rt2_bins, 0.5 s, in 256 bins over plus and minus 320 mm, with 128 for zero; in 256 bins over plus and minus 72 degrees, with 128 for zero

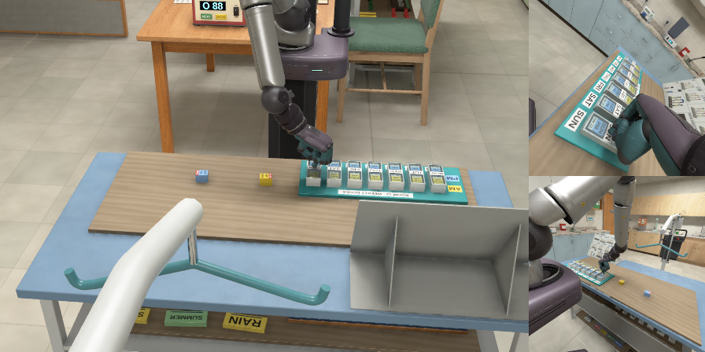R 458 107 64, 0 1 -100, -1 100 1, 0, tips 21 43 81, 19 39 121, 6 44 75, -10 40 66, -22 38 60. Base. Camera 1992 134 1037, -83 -9 -55, -11 99 0

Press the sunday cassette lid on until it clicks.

0 129 128 138 128 128 128 255 128 128 128 127 130 129 128 128 128 128 128 128 128 128 128 128 128 128
